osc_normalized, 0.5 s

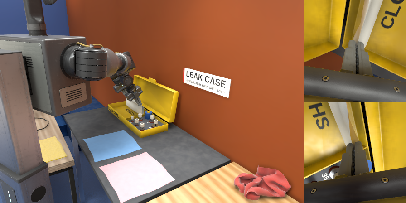R 691 -22 904, 41 -21 -89, 79 -39 46, 2. L 782 164 905, 42 -20 -89, -79 39 -46, 2. Base. Camera -450 -830 1427, 80 50 -34, 53 -85 1

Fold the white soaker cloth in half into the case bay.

[-0.191, 0.092, -0.208, 0.037, 0.058, 0.000, 1.00, -0.187, 0.092, -0.209, 0.026, 0.066, 0.002, 1.00, 0.000, 0.000, 0.000]
